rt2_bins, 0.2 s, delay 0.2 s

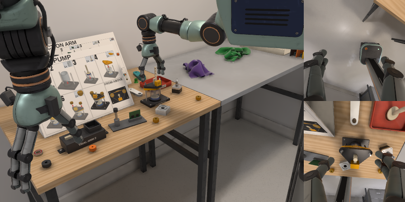R 551 -402 135, -6 3 -100, -28 -96 -1, 100, tips 0 -58 146, 12 58 147, -12 59 147. L 376 356 265, 0 0 -100, 0 -100 0, 126, tips 0 75 145, 12 -74 147, -12 -74 147. Base. Camera 4 639 586, 42 -79 -45, -89 -45 -5

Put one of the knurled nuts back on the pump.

0 121 140 131 130 126 187 104 128 130 128 128 122 128 128 123 128 128 128 128 128 128 128 0 128 128 128 128 128 128 128 128 128 128 128 128
